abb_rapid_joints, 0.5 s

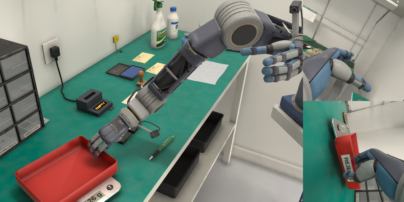R joints -1 61 -17 87 -44 -43 6, 898 -182 44, 54 -17 -82, 68 66 32, 21, tips 13 21 105, 18 56 106, 3 54 105, -12 54 103. L joints -19 -3 13 143 64 -74 44, 618 75 426, 99 -14 -8, -15 -97 -19, 81, tips 13 10 103, 18 -89 104, 3 -89 105, -11 -90 102. Torso joints 581. Camera 949 533 669, -23 -81 -54, -96 27 1
T_ROB_R: MoveAbsJ [-1.0,61.4,-17.0,86.8,-44.4,-42.7,6.1], vmax, fine, tool0;
T_ROB_R: g_MoveTo 21.1;
T_ROB_R: Set_thumb [12.7,21.5,104.7];
T_ROB_R: Set_index [17.5,56.2,105.9];
T_ROB_R: Set_middle [2.9,54.2,104.9];
T_ROB_R: Set_ring [-11.8,54.1,102.5];
T_ROB_L: MoveAbsJ [-18.5,-2.5,13.1,143.2,64.1,-73.5,44.2], vmax, fine, tool0;
T_ROB_L: g_MoveTo 80.6;
T_ROB_L: Set_thumb [12.6,10.3,103.3];
T_ROB_L: Set_index [17.8,-89.0,104.3];
T_ROB_L: Set_middle [3.4,-89.5,105.3];
T_ROB_L: Set_ring [-10.6,-90.1,102.1];
Set_torso [580.6];

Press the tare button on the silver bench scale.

T_ROB_R: MoveAbsJ [-5.3,55.2,-16.4,90.9,-42.5,-38.6,5.9], vmax, fine, tool0;
T_ROB_R: g_MoveTo 31.0;
T_ROB_R: Set_thumb [12.7,16.8,104.5];
T_ROB_R: Set_index [17.5,60.7,105.0];
T_ROB_R: Set_middle [2.9,60.8,104.7];
T_ROB_R: Set_ring [-10.7,60.6,101.9];
